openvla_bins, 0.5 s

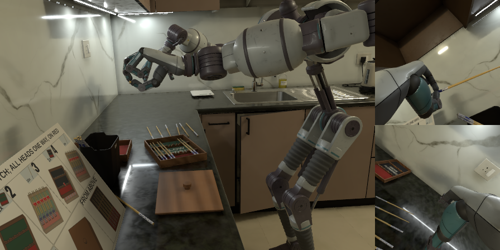R -155 -252 1686, 4 96 28, -98 9 -16, 119, tips 21 -14 152, 30 130 154, 6 130 154. L -173 -124 928, -76 65 10, 65 72 27, 0, tips 24 -48 133, 27 -68 136, 9 -55 81. Base. Camera 1284, -4 -96 -28

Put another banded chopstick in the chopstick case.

128 128 128 128 128 128 255 128 128 128 128 128 128 128 128 128 173 156 195 168 115 76 1 129 129 128 128 128 128 128 128 128 128 128 128
